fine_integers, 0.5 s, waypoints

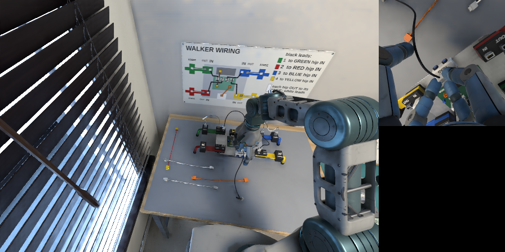R 521 25 123, 0 0 -100, 99 16 0, 69, tips 0 -71 157, 13 0 159, 0 18 158, -14 0 159. Base. Camera 17 178 807, 65 13 -75, 19 -98 0
52136,2485,12350,20298,23971,-48,6922,0,-7058,15742,1334,0,15912,0,1765,15775,-1383,0,15903,0,0,0

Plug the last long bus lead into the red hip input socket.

52136,1833,12340,15180,27498,-14,6928,0,-7028,15718,25,0,15280,0,1783,15777,-74,0,15245,-2,0,-1
